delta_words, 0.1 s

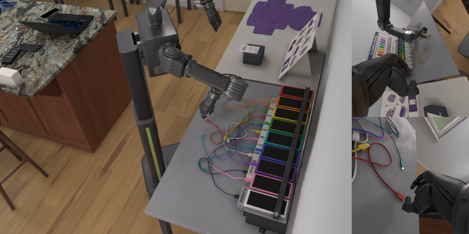R 21 1332 1296, -9 99 10, -74 0 -68, 12, tips 14 22 90, 14 57 91, 6 37 62, -8 34 55, -18 33 50. L 112 1054 1706, 35 94 2, -5 0 100, 15, tips 14 -20 91, 14 -59 92, 6 -37 62, -8 -34 56, -17 -33 50. Base. Camera 1370, -8 71 70, 99 11 0

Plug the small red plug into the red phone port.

R down 12 tipaway 0 close 1t500499500i500500500m500500500r500500500l501500500 L right 0 tipaway 0 close 1t500500500i500500500m500500500r500500499l500500499 B500500500
